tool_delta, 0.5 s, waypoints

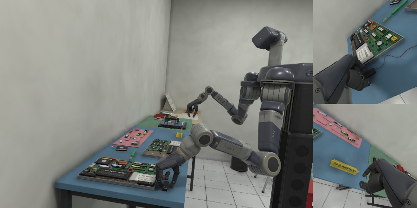R 287 252 1607, 0 100 0, -93 0 37, 6, tips 15 32 124, 15 61 126, 6 44 74, -10 40 66, -22 39 60. L 62 389 767, 0 100 0, 99 0 -16, 14, tips 15 -26 125, 15 -66 126, 6 -43 74, -10 -40 66, -22 -39 59. Base. Camera 404, 1 11 99, 100 -7 0

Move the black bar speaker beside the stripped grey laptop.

R500500500500500500501t500500501i500500500m500500500r500500500l500500500 L500500502500500500486t500489499i501510500m500500500r500500500l500500500 B500500500
